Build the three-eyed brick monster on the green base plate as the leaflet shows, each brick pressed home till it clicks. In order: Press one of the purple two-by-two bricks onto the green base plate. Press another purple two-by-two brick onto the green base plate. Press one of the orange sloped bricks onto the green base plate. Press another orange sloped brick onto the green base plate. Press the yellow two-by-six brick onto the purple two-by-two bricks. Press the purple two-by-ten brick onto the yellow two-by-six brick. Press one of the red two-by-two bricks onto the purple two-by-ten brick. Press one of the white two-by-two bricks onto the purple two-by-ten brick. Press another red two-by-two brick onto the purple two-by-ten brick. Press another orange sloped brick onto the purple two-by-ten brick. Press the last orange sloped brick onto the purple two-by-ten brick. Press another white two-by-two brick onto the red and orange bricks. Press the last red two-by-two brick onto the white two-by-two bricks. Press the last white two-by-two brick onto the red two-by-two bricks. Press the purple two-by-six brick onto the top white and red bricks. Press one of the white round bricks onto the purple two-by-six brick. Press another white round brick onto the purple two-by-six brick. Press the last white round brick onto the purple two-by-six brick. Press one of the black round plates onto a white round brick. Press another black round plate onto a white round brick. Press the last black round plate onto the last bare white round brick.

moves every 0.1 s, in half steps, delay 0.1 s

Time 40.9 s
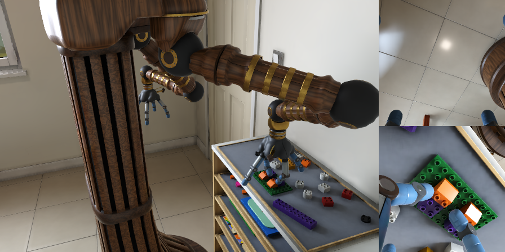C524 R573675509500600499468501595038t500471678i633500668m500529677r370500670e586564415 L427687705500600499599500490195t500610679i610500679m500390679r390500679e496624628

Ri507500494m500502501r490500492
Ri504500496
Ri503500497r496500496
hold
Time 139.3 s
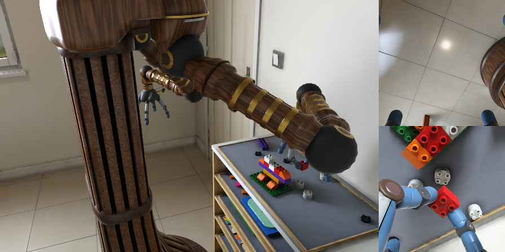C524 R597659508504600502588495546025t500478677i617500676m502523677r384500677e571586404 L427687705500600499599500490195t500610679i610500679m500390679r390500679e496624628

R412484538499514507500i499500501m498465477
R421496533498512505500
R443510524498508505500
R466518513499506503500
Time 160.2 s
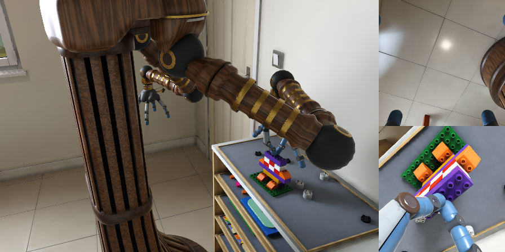C524 R575652517500600500591500542000t500493678i634500667m500507678r363500664e575591414 L427687705500600499599500490195t500610679i610500679m500390679r390500679e496624628

R497526499t500506496i496500503m500490494r508500505
R499536498t500517489m500475483r508500505
R499534498t500526480m500463469r508500505
R499530498t500527480m500461468r508500505
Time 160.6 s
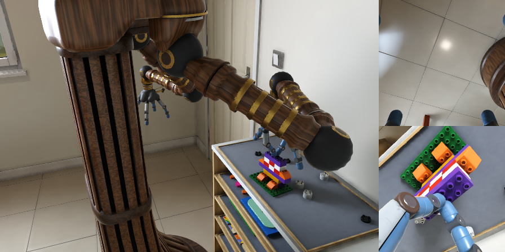C524 R575653517501600500590499543000t500494678i631500670m500507678r371500670e575591414 L426687705500600499599500490195t500610679i610500679m500390679r390500679e496624628

R499518498r509500505
R499502498r508500504
R499494498i499500500r507500503e504492500
R497486497
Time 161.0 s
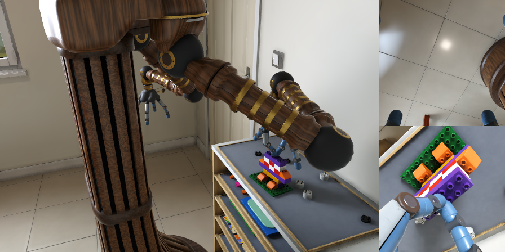C524 R575653517500600500590500543000t500494677i630500670m500506678r381500675e575592414 L427687705500600499599500490195t500610679i610500679m500390679r390500679e496624628

R497486497
Ri495500503
Ri493500504r501500501
Ri493500504
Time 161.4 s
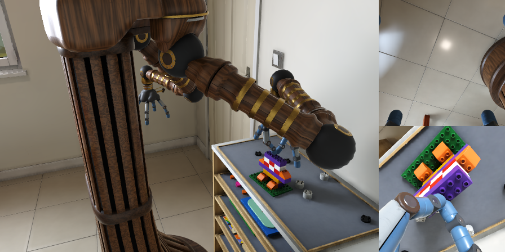C524 R575651517500600500591500542000t500494677i625500673m500507678r384500676e576590414 L427687705500600499599500490195t500610679i610500679m500390679r390500679e496624628

Rt500526481
R497496499t500514489i505500497m500476480r493500496
R498488496t500487500i515500490m500505496r483500491
R502474495500496500500t500474501i516500489m500525501r477500486
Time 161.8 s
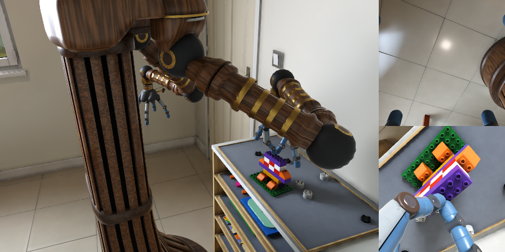C524 R575650517500600500591500543000t500493677i624500673m500507677r381500675e576590414 L427687705500600499599500490195t500610679i610500679m500390679r390500679e496624628

R508468490500488500500t500475502i516500489m500528503r480500487
R522486477500468500500t500482502i513500490r485500489
R537510461500450500500m500511502r491500492
R543526454500442500500t500498500
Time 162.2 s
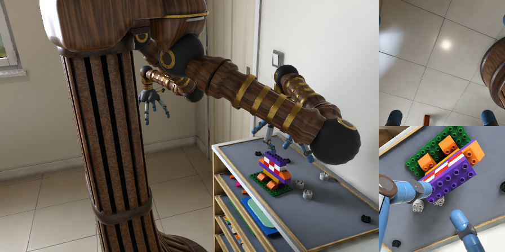C524 R580647513500600500578500562047t500466679i645500659m500533679r356500659e576584409 L427687705500600499599500490195t500610679i610500679m500390679r390500679e496624628

R542536453500442500500r498500498e488468459
R543550454502442499500t500501500m500499500r495500496e486474465
R544562456502440499500r495500496e485482472
R544566456500440500500e488486477
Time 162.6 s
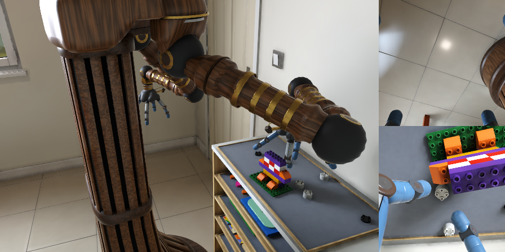C524 R590658503499600500542500591047t500467679i646500658m500533679r355500658e572578400 L427687705500600499599500490195t500610679i610500679m500390679r390500679e496624628

R541566455499442498500t500501500e492486482
R538562459501446497500
R534554463501452497500
R525542473500466500500
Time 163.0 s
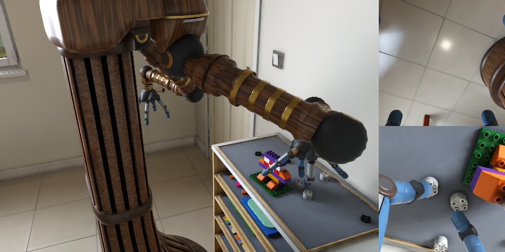C524 R598671495500600500506500600046t500468679i646500658m500533679r355500659e571576398 L427687705500600499599500490195t500610679i610500679m500390679r390500679e496624628

R513532485500480500500
R504516494
R501504497501498497500
hold
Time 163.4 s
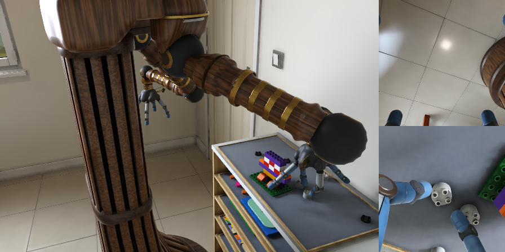C524 R602677492500600500492500600046t500468679i646500658m500533679r355500659e570576397 L427687705500600499599500490195t500610679i610500679m500390679r390500679e496624628

R497498499
hold
hold
R497520499t500505500m500494500r499500499
R497538497t500511500m500488500
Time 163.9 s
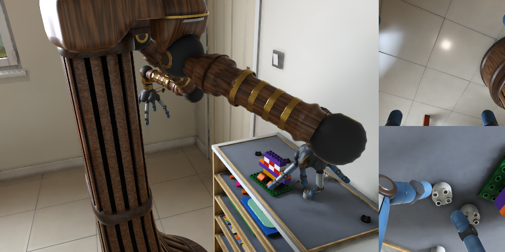C524 R602678492500600500492500600045t500468679i646500658m500533679r355500659e570577397 L427687705500600499599500490195t500610679i610500679m500390679r390500679e496624628

R497528497t500502499i499500500m500496498
R499510498t500503499i497500503m500494498r502500501
R500500500t500503500i500500499m500496500r498500498
R498496501t500503501m500497501
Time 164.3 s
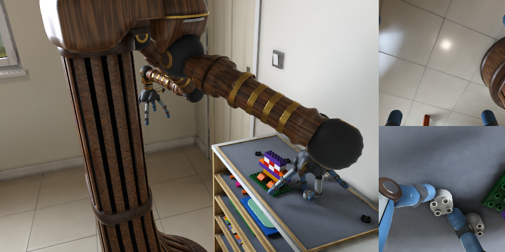C524 R601683491500600500492500600031t500474678i644500659m500525678r358500661e569579398 L427687705500600499599500490195t500610679i610500679m500390679r390500679e496624628

Rt500499501m500501501
Rt500501498i499500501m500496497r497500498
Rr501500501
R497494499t500504499i497500503m500495498r503500502
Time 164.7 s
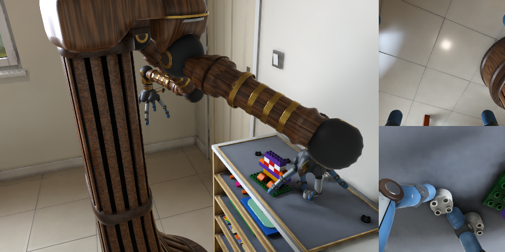C524 R601683492500600500492500600029t500475678i645500658m500523678r357500660e569579398 L427687705500600499599500490195t500610679i610500679m500390679r390500679e496624628

R494476501500504500500t500504499i494500505r504500503
R490452507500508500500i493500505r504500503e508478499
R479430516500518500500i493500505r506500505e511474500
R468416526500530500500i495500504r507500505
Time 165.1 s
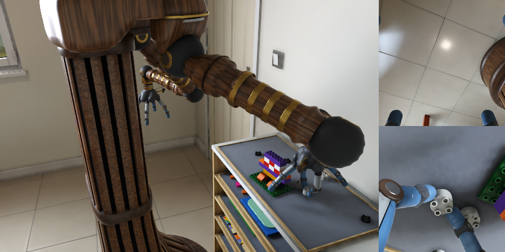C524 R600677492500600500495500600028t500475679i639500663m500523679r361500663e570577397 L427687705500600499599500490195t500610679i610500679m500390679r390500679e496624628

R460412529498536501500i497500503r505500503
R459412531498536501500i497500503r501500500
R456416535501538502500i496500503r501500501
R451424537501544502500e520496526
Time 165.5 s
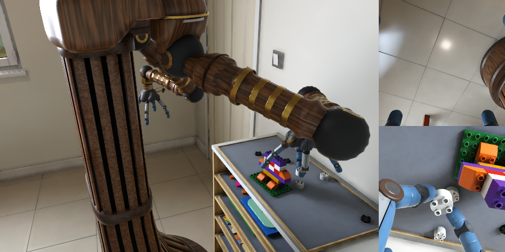C524 R593658499501600500520500598028t500476679i635500666m500523679r367500667e572573397 L427687705500600499599500490195t500610679i610500679m500390679r390500679e496624628

R446450542499548503500e525508535
R447480543498548501500
R458506534500536500500r499500499
R473516519501522502500
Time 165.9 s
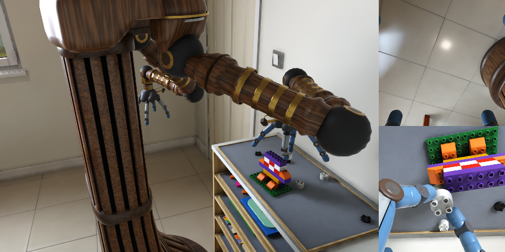C524 R582647507500600500553500585028t500476679i632500669m500523679r368500668e576575404 L427687705500600499599500490195t500610679i610500679m500390679r390500679e496624628

R485512507501510502500
R496504500r501500501
hold
hold
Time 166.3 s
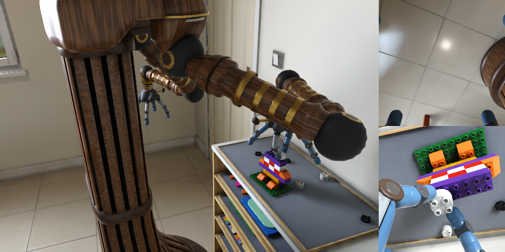C524 R578650510500600500562500579028t500476679i632500669m500523679r367500668e576579406 L427687705500600499599500490195t500610679i610500679m500390679r390500679e496624628

R500502500500498500500r499500499
R500506500
R499506498501498502500
R497504499r501500500
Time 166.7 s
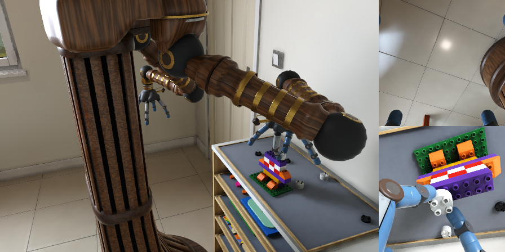C524 R579650510500600500561500579028t500476679i632500669m500523679r367500668e576580406 L427687705500600499599500490195t500610679i610500679m500390679r390500679e496624628

R497504499
R497504499
hold
R499500498
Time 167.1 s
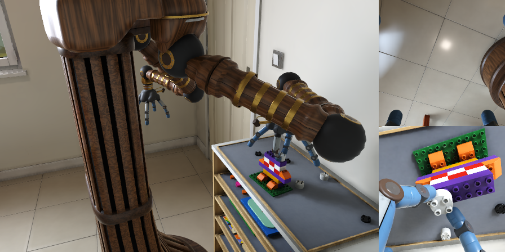C524 R579652510499600500560500580028t500476679i632500669m499523679r368500668e575580406 L427687705500600499599500490195t500610679i610500679m500390679r390500679e496624628

hold
hold
Rt500505498i501500499m501492496r499500500
R497502499t500514493i500500499m501480489r500500501
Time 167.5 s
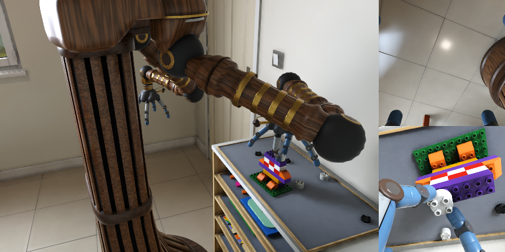C524 R579652510499600500560500580028t500476679i632500669m500523679r368500668e575580406 L427687705500600499599500490195t500610679i610500679m500390679r390500679e496624628

R497508499t500523487i497500502m500467479r504500503
R499510498t500527483i492500505m500462473r506500504
R499514498
R499516498i492500505r506500503
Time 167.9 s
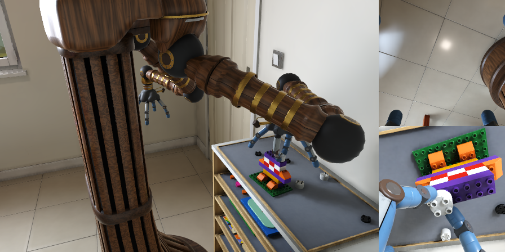C524 R579653510499600500560500580024t500477678i626500672m500521677r372500671e575581406 L427687705500600499599500490195t500610679i610500679m500390679r390500679e496624628

R499512498i492500504r505500503
Rr506500503
R499504498i495500502r506500503
R499498498i496500502r504500502
